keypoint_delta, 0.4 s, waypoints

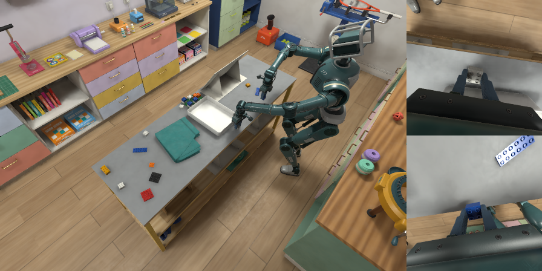R 474 1208 1300, 0 100 -1, 63 1 77, 30. L 265 1292 1072, 1 100 1, -74 1 -68, 30. Base. Camera 2114, 1 80 60, 100 -1 0

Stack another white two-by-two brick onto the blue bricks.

R571480572493500522505500479 L564433513500501515501501485 B500500500
